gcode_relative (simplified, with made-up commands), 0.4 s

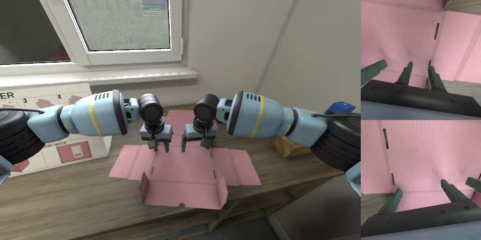R 563 -52 25, 2 9 -100, -23 97 9, 99. L 550 94 28, 2 -7 -100, 11 99 -6, 41. Base. Camera 234 3 443, 78 3 -63, 3 -100 0

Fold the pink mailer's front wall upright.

T1 G91 G1 X1.5 Y-2.6 Z1.0 A-1.0 B-1.6 C15.8 S100.0
T2 G91 G1 X-38.4 Y2.8 Z10.9 A3.9 B-1.7 C-15.0 S59.5
